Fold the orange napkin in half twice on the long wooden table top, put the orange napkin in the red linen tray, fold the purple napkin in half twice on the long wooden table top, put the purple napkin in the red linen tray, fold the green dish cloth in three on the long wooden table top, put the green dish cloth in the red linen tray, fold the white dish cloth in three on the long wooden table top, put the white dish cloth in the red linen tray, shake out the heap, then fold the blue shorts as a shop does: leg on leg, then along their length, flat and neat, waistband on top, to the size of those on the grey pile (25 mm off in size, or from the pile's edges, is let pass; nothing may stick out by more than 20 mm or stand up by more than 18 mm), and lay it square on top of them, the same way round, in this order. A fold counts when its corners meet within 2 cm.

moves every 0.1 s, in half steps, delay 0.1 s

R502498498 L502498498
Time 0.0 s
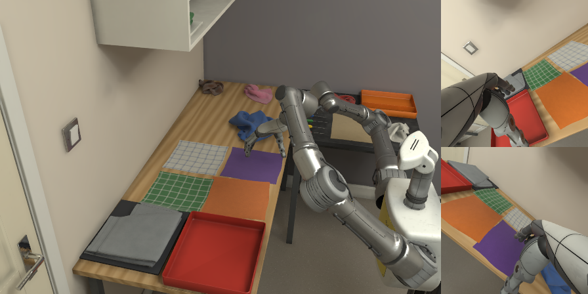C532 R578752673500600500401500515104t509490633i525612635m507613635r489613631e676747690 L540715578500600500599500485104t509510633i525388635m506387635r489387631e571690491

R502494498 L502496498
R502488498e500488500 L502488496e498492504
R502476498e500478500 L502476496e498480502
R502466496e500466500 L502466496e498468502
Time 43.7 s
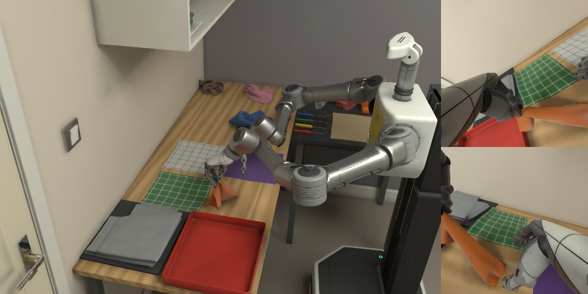C532 R512778639486592463407500536078t511504633i525598636m506598636r489598632e588733727 L496761598501600500599500485000t517456635i526446636m509443636r489448632e568705518

R510518482490504504500 Lt507452472
R508514484492506504500 Lt507452472
R506510488492504504500 Lt507452472
R506508490494502502500 Lt507452472
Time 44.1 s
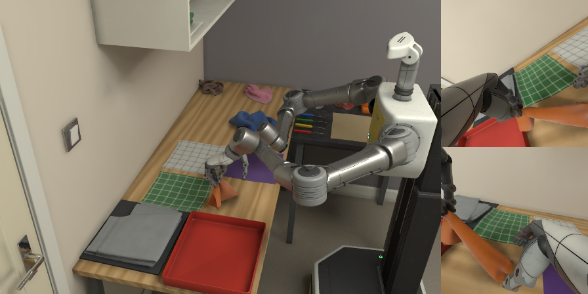C532 R513781636482589458408500538078t511504633i525598636m506598636r489598632e590739725 L496761598501600500599500485000t517456635i526446636m509443636r489448632e568705518

Lt507452472
Lt507452472
Lt507452472
Lt507452472
Rt500503501m500499500r500499500 Lt507452472
R502502500t501506501i500497500m500495500r500496500 Lt507452472
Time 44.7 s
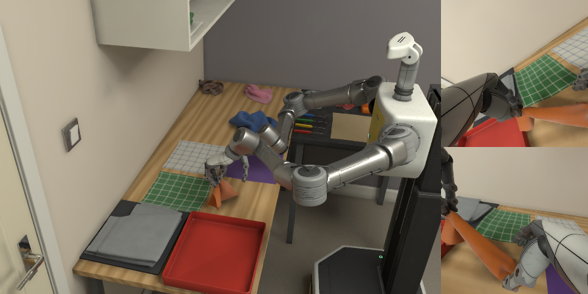C532 R513782635482588457408500539077t511504634i525598636m506598636r489598632e590740725 L496761599500600500599500485000t517456635i526446636m509443636r489448632e568705518

R504506498502500500500t501509501i500494500m500492500r500492500 Lt507452472
R506510494t502510500i500491500m500490500r500490500 Lt507452472
R506512492504500498500t501508500i500490500m500489500r500489500 Lt507452472
R504516492506500498500t501507500i500491500m500495500r500495500e492498484 Lt507452472
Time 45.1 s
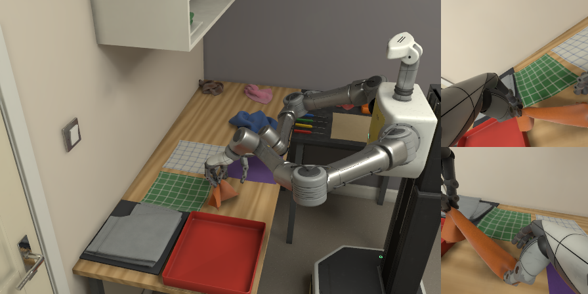C532 R514784634483589458408500539056t513515634i525588636m506586636r489587632e590741723 L496761599500600500599500485000t517456635i526446636m509443636r489448632e568705518

R504518492506500498500t500502500i500496500m500496500r500496500e492500484 Lt507452472
R506520490504500498500t500498500m500499500e494504484 Lt507452472
R506520490504500498500t500505499i500496499m500496499 Lt507452472
R504518492506500498500t500501500i500498500m500499500 Lt507452472
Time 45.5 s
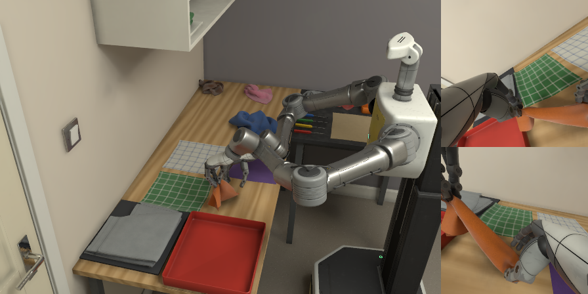C532 R514789632484591461408500539049t513517634i525583636m506582635r489583632e589741720 L496761598501600500599500485000t517456635i526446636m509443636r489448632e568705518

R502520492506500498500t500504500i500497500m500498500r500498500 Lt507452472
R502520492506500498500t500499500i500501500m500501500r500500499 Lt507452472
R502520492506500498500 Lt507452472
R502518492504500498500r500501500 Lt507452472
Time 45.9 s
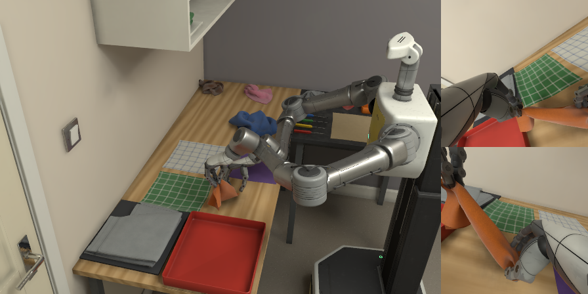C532 R514794630486593466408500539046t513519634i525582635m506582635r489582631e588743716 L496761598500600500599500485000t517456635i526446636m509443636r489448632e568705518

R502516494504500500500 Lt507452472
R502512496504500500500 Lt507452472
R502508496 Lt507452472
R502504498 Lt507452472
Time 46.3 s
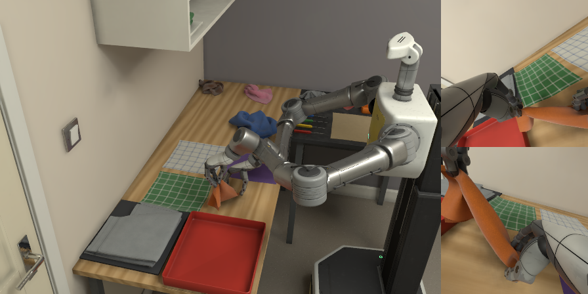C532 R514797629486594468408500539047t513519634i525582635m506582635r489583631e587744714 L496761598500600500599500485000t517456635i526446636m509443636r489448632e568705518

Lt507452472
Lt507452472
Lt507452472
Lt507452472
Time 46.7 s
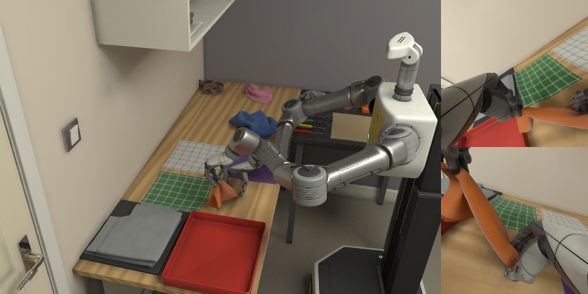C532 R514797629486594468408500539047t513519634i525582635m506582635r489583631e587744714 L496761598500600500599500485000t517456635i526446636m509443636r489448632e568705518

Lt507452472
Lt507452472
Rt500502500i500498500m500499500r500498500 Lt507452472
Rt501505500i500495500m500495500r500495500 Lt507452472
Rt501505500r500495500 Lt507452472
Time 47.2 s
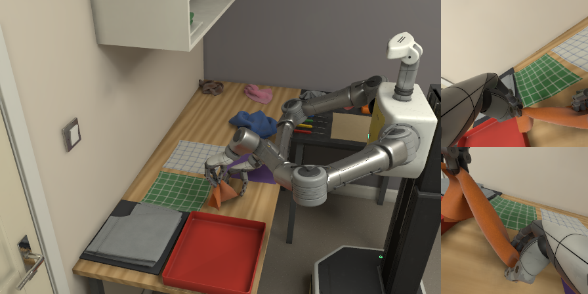C532 R514797629486594468408500539046t514520634i525581635m506582635r489582631e587744714 L496761598501600500599500485000t517456635i526446636m509443636r489448632e568705518

Rt501505500i500495500m500495500r500495500 Lt507452472
Rt501504500i500495500m500495500r500495500 Lt507452472
Rt501504500i500495500r500495500 Lt507452472
Rt501504500i500495500m500495500r500495500 Lt507452472
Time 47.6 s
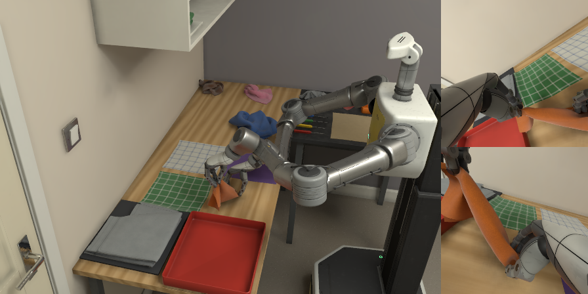C532 R514797629486594468408500539033t514526634i525575635m506575635r489575631e587744714 L496761598500600500599500485000t517456635i526446636m509443636r489448632e568705518

Rt501504500i500495500m500495500r500495500 Lt507452472
Rt501504500i500495500r500495500 Lt507452472
Rt501504500i500495500m500495500r500495500 Lt507452472
Rt501504500i500495500m500495500r500495500 Lt507452472
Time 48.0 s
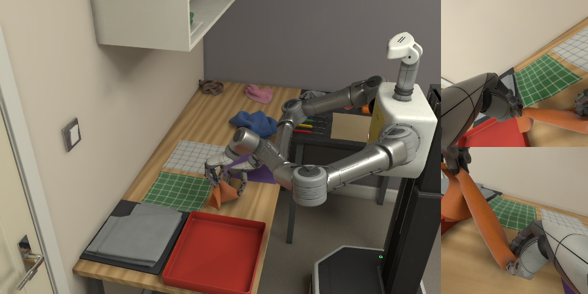C532 R514797629486594468408500539022t515530634i525568635m506569635r489569631e587744714 L496761598500600500599500485000t517456635i526446636m509443636r489448632e568705518

Rt501504500i500495500r500495500 Lt507452472
Rt501504500i500495500m500495500r500495500 Lt507452472
Rt501504500i500495500m500495500r500495500 Lt507452472
Rt501504500i500495500m500495500r500495500 Lt507452472
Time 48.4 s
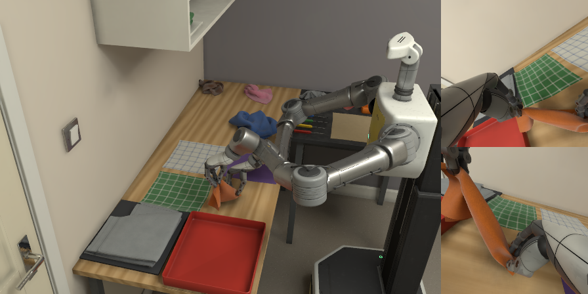C532 R514797629486594468408500539012t516535634i525562636m506563635r489563632e587744714 L496761598500600500599500485000t517456635i526446636m509443636r489448632e568705518

Rt501504500i500494500m500495500r500494500 Lt507452472
Rt501504500i500494500m500495500r500494500 Lt507452472
Rt501504500i500494499m500495500r500494500 Lt507452472
Rt501504500i500494499m500495500r500495500 Lt507452472
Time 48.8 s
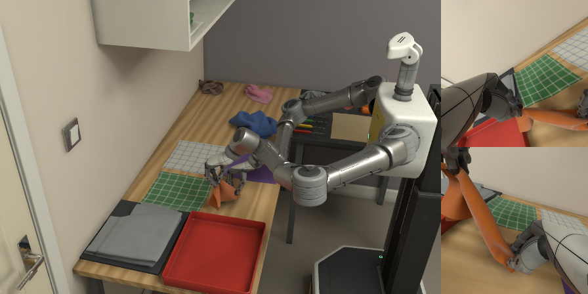C532 R514797629486594468408500539001t517540634i525556636m506557635r489555632e587744714 L496761598501600500599500485000t517456635i526446636m509443636r489448632e568705518

Rt501505500m500495500 Lt507452472
Rt501506500m500495500 Lt507452472
Rt501507499 Lt507452472
Rt501509497i498496498m500497498 Lt507452472
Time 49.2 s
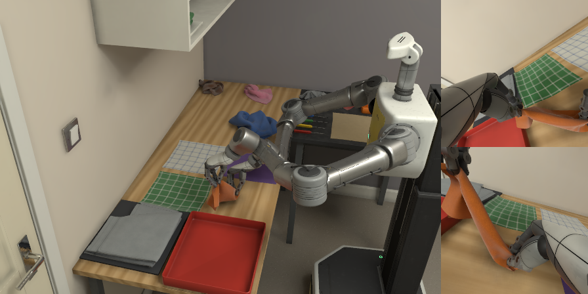C532 R514797629486594468408500539000t517540636i526554636m506554637r489552632e587744714 L496761598500600500599500485000t517456635i526446636m509443636r489448632e568705518

Rt502515495i498492497m500494497 Lt507452472
Rt502519493i497490496m500493496 Lt507452472
Rt502519493 Lt507452472
Rt502519493 Lt507452472
Rt502519494 Lt507452472
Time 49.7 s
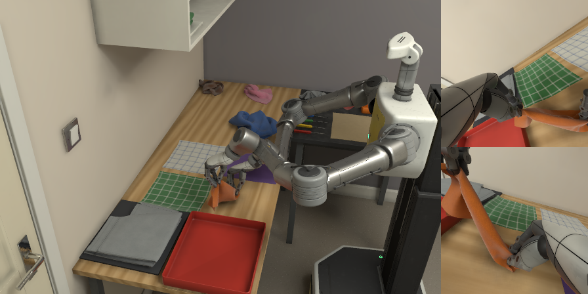C532 R514797629486594468408500539000t517541635i525553635m508554636r489551632e587744714 L496761598500600500599500485000t517456635i526446636m509443636r489448632e568705518

Rt502519494 Lt507452472
Rt502519494 Lt507452472
Rt502519493 Lt507452472
Rt502518493 Lt507452472
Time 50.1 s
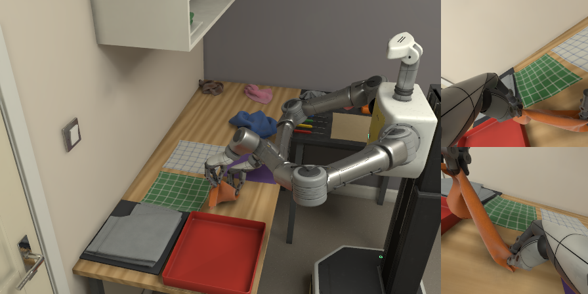C532 R514797629486594468408500539000t517541635i525554636m508554636r489551632e587744714 L496761598500600500599500485000t517456635i526446636m509443636r489448632e568705518

Rt502518493 Lt507452472
Rt502518493 Lt507452472
Rt502519494 Lt507452472
Rt502519494 Lt507452472
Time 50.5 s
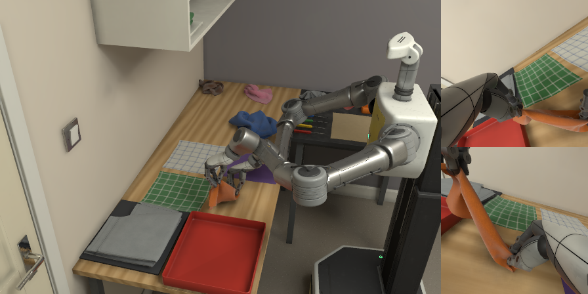C532 R514797629486594468408500539000t517541635i525553635m508554636r489551632e587744714 L496761598500600500599500485000t517456635i526446636m509443636r489448632e568705518

Rt502519494 Lt507452472
Rt502519493 Lt507452472
Rt502518493 Lt507452472
Rt502518493 Lt507452472
Rt502519494 Lt507452472
Rt502519494 Lt507452472
Rt502519494 Lt507452472
R502498502t502518493 Lt507452472
R502494506502500500500t502518493 Lt507452472
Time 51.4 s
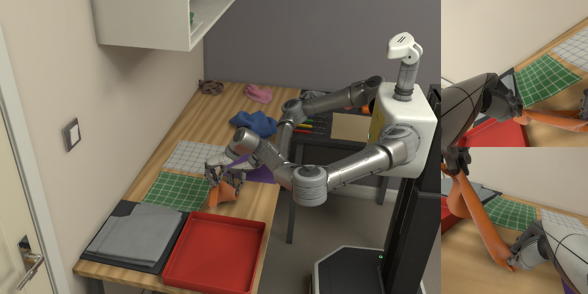C532 R514797629486594468408500539000t517541635i525553635m508554636r489551632e587744714 L496761598500600500599500485000t517456635i526446636m509443636r489448632e568705518

R502488512502498498500t502518493 Lt507452472
R502480518504496498500t502519494 Lt507453472
R502472522504496498500t502519494e494472518 Lt507453472
R500466526506494498500t502519494e492466520 Lt507452472
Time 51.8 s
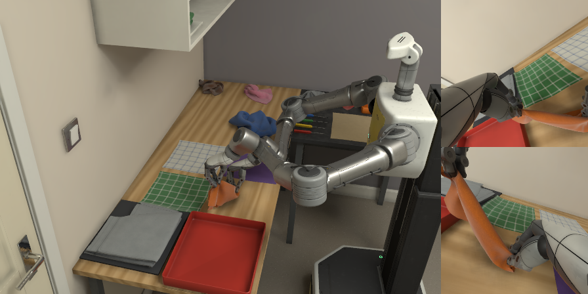C532 R514794632488595470407500537000t517541635i525553635m508554636r489551632e587741717 L496761598500600500599500485000t517456635i526446636m509443636r489448632e568705518

R498464528506494498500t502518493e494466520 Lt507452472
R496462528506494498500t502518493e494464520 Lt507452472
R496462524506492498500t502518493 Lt507453472
R496464522506492498500t502519494 Lt507453472
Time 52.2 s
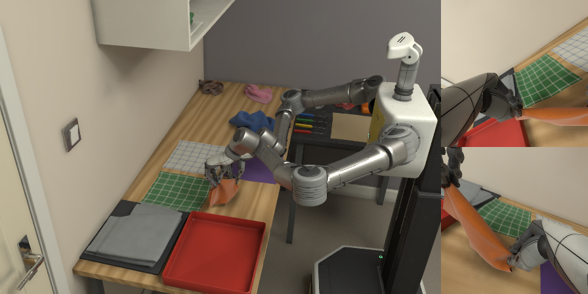C532 R513786637491596474405500532000t517541635i525553635m508554636r489551632e586733721 L496761598501600500599499485000t517456635i526446636m509443636r489448632e568705518

R494462520506494498500t502519494 Lt507452472
R494462520510494498500t502519494 Lt507452472
R494460516512492498500t502518493 Lt507452472
R492460514512492496500t502518493 Lt507453472
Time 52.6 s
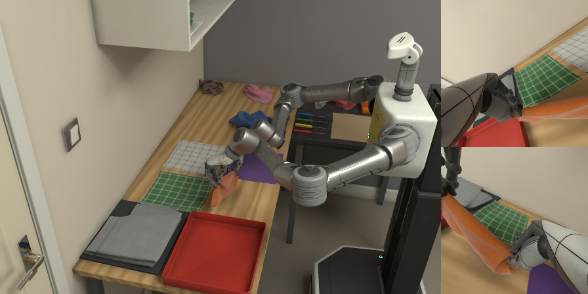C532 R512779642494598480404499527000t517542635i525554636m508554636r489551632e585726723 L496761599500600500599500485000t517456635i526446636m509443636r489448632e568705518

R490460514512494496500t502518493 Lt507453472
R488460516512494498500t502518494 Lt507452472
R488460514512492498500t502518494e488454494 Lt507452472
R486458512514492498500t502518494e488456490 Lt507452472
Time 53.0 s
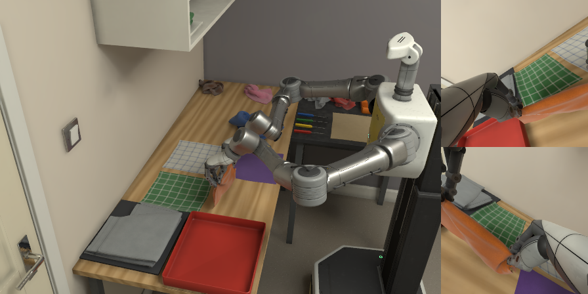C532 R509771645497599488402499522000t517541635i525553635m508554636r489551632e582718723 L496761599501600500599499485000t517456635i526446636m509443636r489448632e568705518

R486458510514492496500t502518494e488460486 Lt507453472
R486462510512494496500t502518494 Lt507453472
R488466508510494498500t502518494 Lt507452472
R490472506508496500500t502518494 Lt507452472
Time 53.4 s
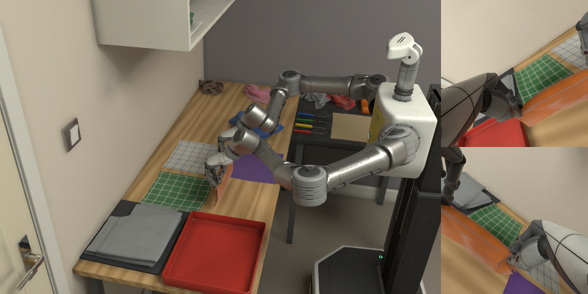C532 R506763647500600497401500517000t517541635i525553635m508554636r489551632e580710721 L496761598501600500599499485000t517456635i526446636m509443636r489448632e568705518

R494480504506498500500t502518494 Lt507452472
R498488502502498500500t502518494 Lt507453472
Rt502518494 Lt507453472
R502498502500500500500t502518494 Lt507452472
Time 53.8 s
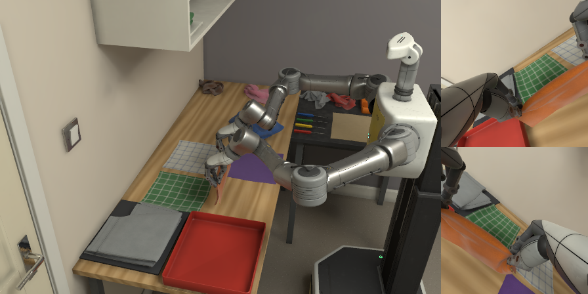C532 R505761647500600500401500516000t517541635i525553635m508554636r489551632e580708720 L496761599501600500599500485000t517456635i526446636m509443636r489448632e568705518

Rt502518494 Lt507452472
Rt502518494 Lt507452472
Rt502518494 Lt507453472
Rt502518494 Lt507453472
Rt502518494 Lt507452472
Rt502518494 Lt507452472
Rt502518494 Lt507452472
Rt502518494 Lt507453472
Rt502518494 Lt507453472
Rt502518494 Lt507452472
Rt502518494 Lt507452472
Rt502518494 Lt507452472
Rt502518494 Lt507453472
Rt502518494 Lt507453472
Rt502518494 Lt507452472
Rt502518494 Lt507452472
Rt502518494 Lt507452472
Rt502518494 Lt507453472
Rt502518494 Lt507453472
Rt502518494 Lt507452472
Rt502518494 Lt507452472
Rt502518494 Lt507452472
Rt502518494 Lt507453472
Rt502518494 Lt507453472
Rt502518494 Lt507452472
Rt502518494 Lt507452472
Rt502518494 Lt507452472
Rt502518494 Lt507453472
Rt502518494 Lt507453472
Rt502518494 Lt507452472
Rt502518494 Lt507452472
Rt502518494 Lt507452472
Rt502518494 Lt507453472
Rt502518494 Lt507453472
Rt502518494 Lt507452472
Rt502518494 Lt507452472
Rt502518494 Lt507452472
Rt502518494 Lt507453472
Rt502518494 Lt507453472
Rt502518494 Lt507452472
Rt502518494 Lt507452472
Rt502518494 Lt507452472
Rt502518494 Lt507453472
Rt502518494 Lt507453472
Rt502518494 Lt507452472
Rt502518494 Lt507452472
Rt502518494 Lt507453472
Rt502518494 Lt507453472
Rt502518494 Lt507452472
Rt502518494 Lt507452472
Rt502518494 Lt507453472
Rt502518494 Lt507453472
Rt502518494 Lt507452472
Rt502518494 Lt507452472
Rt502518494 Lt507453472
Rt502518494 Lt507453472
R502506504t502518494 L504506502t507453472
R500514504500500502500t502518494 L504516502500500502500t507452472
R498524504500500504500t502518494 L502526500500500504500t507452472
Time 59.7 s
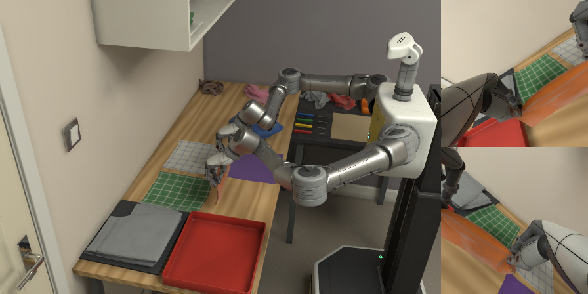C532 R505762648500600500401500516000t517542635i525554636m508554636r489551632e580709720 L496762599500600500599500485000t517456635i526446636m509443636r489448632e568707518

R498532504500500506500t502518494 L502532500500500506500t507452472
R500538504500500506500t502518494 L504536502500500506500t507453472
R502538504500500506500t502518494e502524498 L506538502502500506500t507453472
R506534502502500508500t502518494 L508536500502500508500t507452472
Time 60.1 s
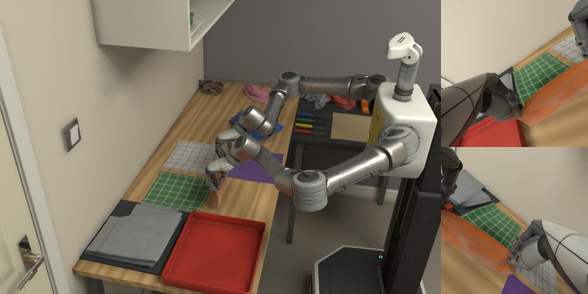C532 R504769648496600500401496516000t517542635i525554636m508554636r489551632e580714720 L496769599497600500599503485000t517456635i526446636m509443636r489448632e569712517

R514534500502500510500t502518494 L514534498502500510500t507452472
R524532498500500512500t502518494 L524532498502500512500t507452472
R532530496500500512500t502518493 L532530496500500512500t507452472
R540528496502500512500t502518493 L540528496500500512500t507452472e518528482
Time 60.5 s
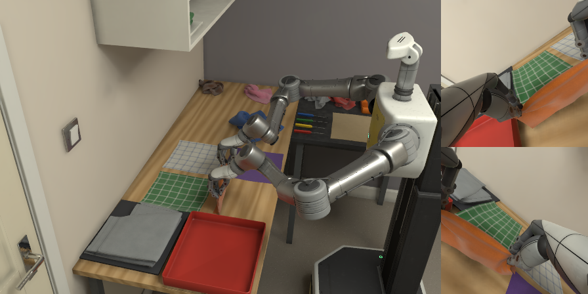C532 R506776648489599501402489516000t517542635i525554636m508554636r489551632e582721721 L499777598489599502598511485000t517456635i526446636m509443636r489448632e572719514

R544526496502500512500t502518494 L544526496502500512500t507452472e520526480
R544526496502500510500t502518494 L544526494502500512500t507452472
R544526496502500510500t502518494 L544524494502500510500t507452472
R542524494500500510500t502518494e510526504 L542524496502500510500t507452472
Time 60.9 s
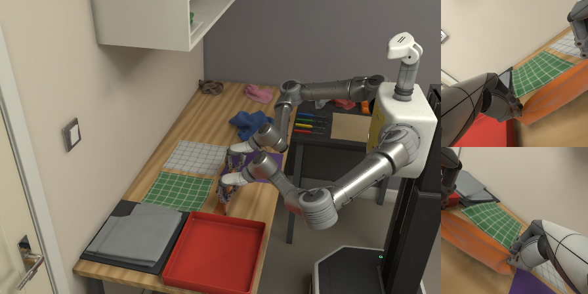C532 R515782646481598503403480515000t517541635i525553635m508554636r489551632e585727723 L507782597481598503597520485000t517456635i526446636m509443636r489448632e577725509

R540524496500500510500t502518494 L540524496502500510500t507452472
R538522496502500510500t502518494 L540522496500500510500t507452472
R542522496502500510500t502518494 L540520494500500510500t507452472
R542520494502500510500t502518494 L542520496502500510500t507452472
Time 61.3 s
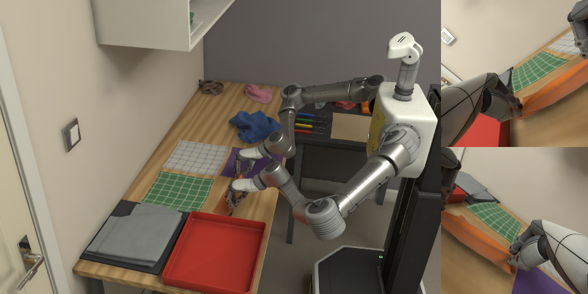C532 R523787645473596504405473515000t517541635i525553635m508554636r489551632e587733724 L515787596474596504595527486000t517456635i526446636m509443636r489448632e582732506

R544520494502500510500t502518494e508524498 L542520496502500510500t507452472
R542518494502500508500t502518494 L542518496500500508500t507452472
R542516496500500504500t502518494 L542516494500500506500t507452472e516516490
R538514496500500502500t502518494 L540514496t507452472
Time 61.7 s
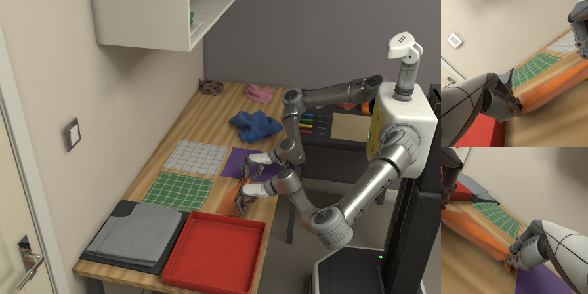C532 R531791643467594505407466515000t517541635i525553635m508554636r489551632e589738723 L524791594467594505593533486000t517456635i526446636m509443636r489448632e587737503

R534510498t502518494 L534510496t507452472
R528508498t502518494 L528506498t507452472
R522504498t502518494 L522506498t507452472
R512502500t502518493 Lt507452472
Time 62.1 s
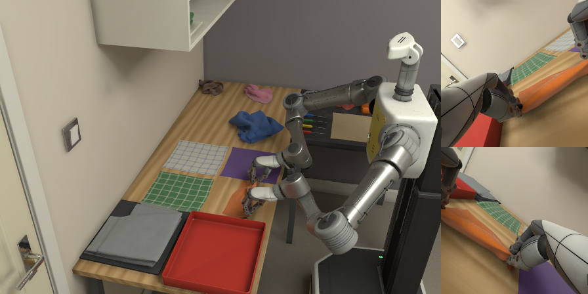C532 R538794643466594505407466515000t517541635i525553635m508554636r489551632e590742723 L530793593466594505593534486000t517456635i526446636m509443636r489448632e589739502

Rt502518493 Lt507452472
Rt502518494 Lt507452472
Rt502518494 Lt507452472
Rt502518494 Lt507452472
Rt502518494 Lt507452472
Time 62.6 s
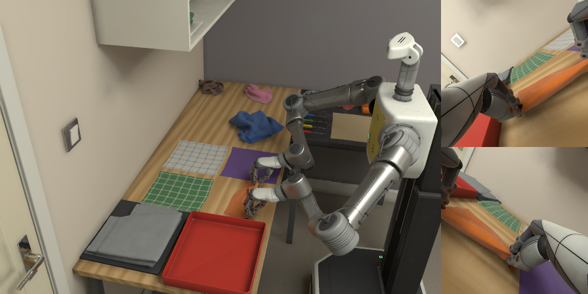C532 R538794643466594505407466515000t517541635i525553635m508554636r489551632e590742723 L531794593467594505593534486000t517456635i526446636m509443636r489448632e589739502

Rt502518494m498494497 Lt507454474i492525487m497514492
R502496502t501508496i499499499m499502498r499508501 Lt503469485i496512494m498505496r500493501
Rt498493499i500514501m500514500r499518501 Lt499499497i500491500m498491499r500482501
Rt497483499i500521501m500518500r500520500 Lt497519499i500483500m497481500r500480500
Rt497480500i500522500m500520500r500518499 Lt496523499i499481499m498483500r500482499
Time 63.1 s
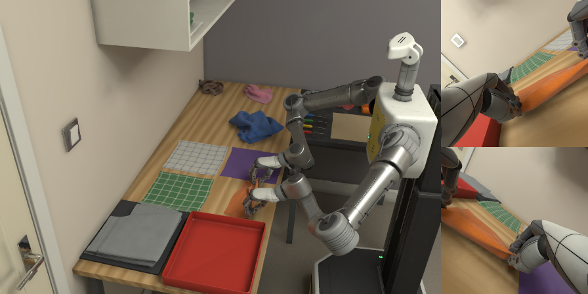C532 R538794643466594505407466515013t516536634i525565636m507566636r488567632e590742723 L531794593467594505593534486005t517458633i526438636m508435635r488433632e589739502

Rt498488500i499513499 Lt497521500i498482499m499487500
Rr500506499 Lt499507500i499491500m499495500r500494499
Ri500501500
hold
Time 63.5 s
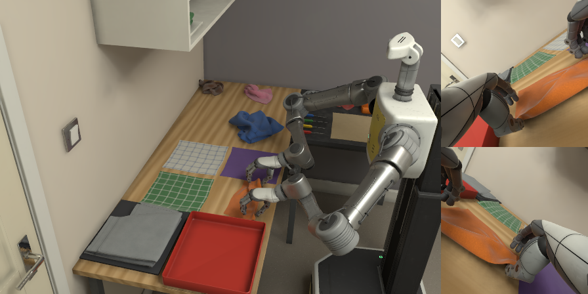C532 R538794643466594505407466515038t514524634i525578635m507578635r488578631e590742723 L531794593467594505593534486039t514477634i525422635m506422635r488422631e589739502

hold
L502496502
hold
R502496500 L502494502
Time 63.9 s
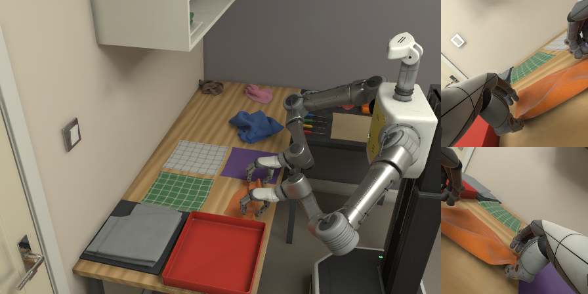C532 R538794643466594505407466515038t514524634i525578636m507578635r488578631e590742723 L531794593467594505593534486039t514477634i525422635m506422635r488422631e589739502

R502494500
L502494500
R502496502
R502496502
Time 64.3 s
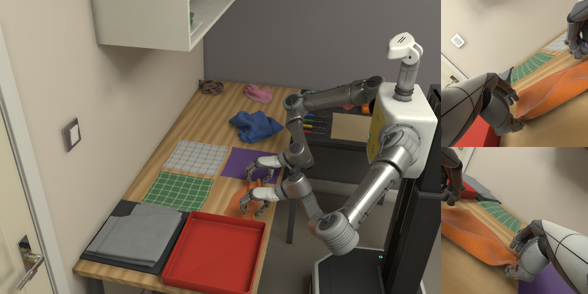C532 R538793643466594505407466515038t514524634i525578636m507578635r488578631e590742723 L531793593467594505593534486039t514477634i525422635m506422635r488422631e589739501

L502496502
hold
hold
R502496502e496492500
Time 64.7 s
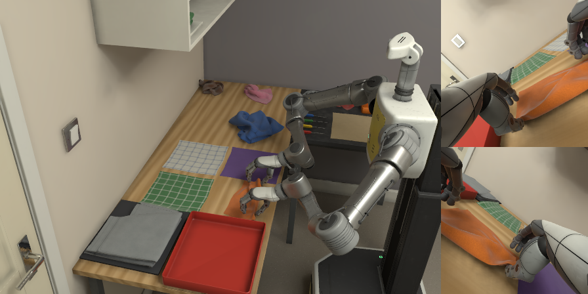C532 R538793643466594505407466515038t514524634i525578636m507578635r488578631e590742723 L531793593467594505593534486039t514477634i525422635m506422635r488422631e589739501

R500490502500500496500e494486502 L500490500500500496500
R500480502498500492500e494480506 L498480500498500492500
R498468504498500490500 L496468500498500488500
R496460508498500486500 L494460502498500486500
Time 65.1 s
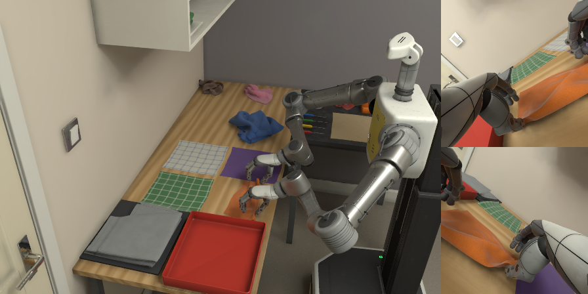C532 R538789643471595504406470515038t514524634i525578636m507578635r488578631e589738724 L530790593472596505595529486039t514477634i525422635m506422635r488422631e587735501

R492452508498500482500 L492452502498500482500e474446504
R492448508496500480500 L492448502496500480500e472438504
R494450508496500482500 L494448502496500482500
R496456506498500484500 L494454500496500484500
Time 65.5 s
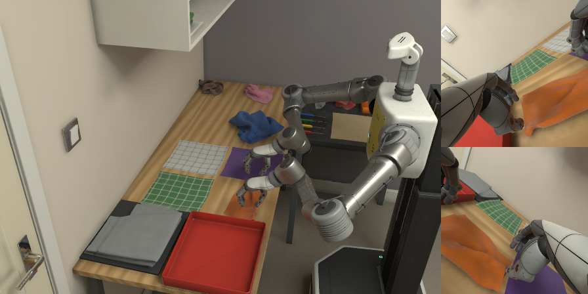C532 R537780644484599502403484516038t514524634i525578636m507578635r488578631e587730727 L529780593484599503598516485039t514477634i525422635m506422635r488422631e583724502

R496464504498500488500 L496464500498500486500
R498474504498500490500 L498474502498500490500
R500486502 L500484502
hold
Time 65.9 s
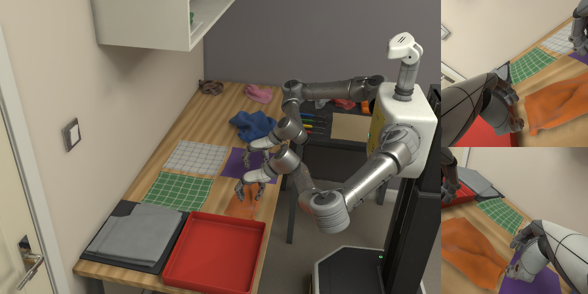C532 R536775645491600501402491516038t514524634i525578636m507578635r488578631e587725728 L528774593492600501599508485039t514477634i525422635m506422635r488422631e581718502

hold
hold
R502498504500496500500 L498498502500506500500t500497500i500503500m500503500r500503500
R502498506500494500500e502488510 L494498504500512500500t501491498i500504499m500502499
R504498508500490500500 L490498506500518498500t500499500i500501500m500501500r500500501
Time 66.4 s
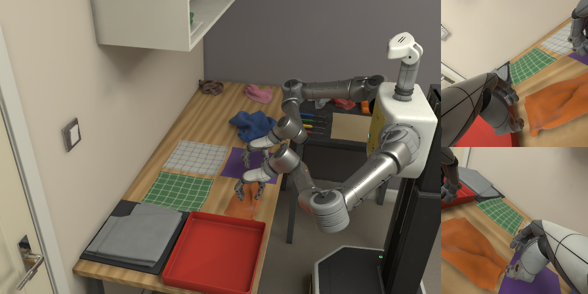C532 R536774645491600501401491514038t514524634i525578636m507578635r488578631e587724729 L527774593492600501598508482036t514475634i525424635m506423635r488423631e581717502

R506496510502486500500 L488500508500522498500t500496500i500502500m500501500r500501500
R506496512502484498500 L484500510498526498500t500489498i499507499m500504500
R504496512500482498500 L482502510498530500500t499500500i500501500m501500500r500501500
R504498514500482498500 L482502510500530500500t499505500m501500500e496482502
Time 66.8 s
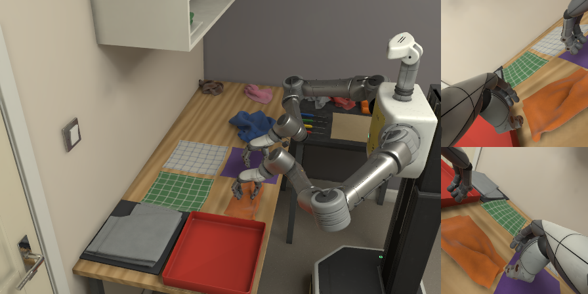C532 R537774647492600501400492504038t514524634i525578636m507578635r488578631e589722733 L524775595494600501594506466022t516466633i524429635m506426635r488425631e581715501

R506498514500482498500 L484502510500532498500t499508502
R506496514500482498500 L484502510500532498500
R506496512500482500500 L484506510500530498500i500499500m499500500
R506496512500482500500 L484506508498530498500
